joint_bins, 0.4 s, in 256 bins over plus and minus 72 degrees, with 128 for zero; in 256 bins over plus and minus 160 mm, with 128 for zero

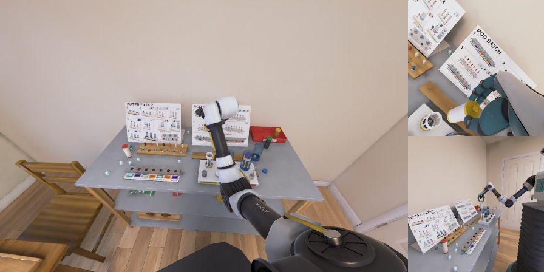R joints 39 7 99 -2 -102 11, 566 -299 286, 0 0 -100, 96 -26 0, 26, tips 16 24 124, 23 64 125, 6 65 125, -10 42 56, -22 42 51. Torso joints 461. Base. Head -22 40. Camera 71 -35 723, 71 -29 -64, -38 -93 0

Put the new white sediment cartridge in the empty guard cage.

122 120 129 120 133 128 29 128 128 128 128 128 128 128 128 128 128 128 128 128 128 128 128 128 128 128 128 128
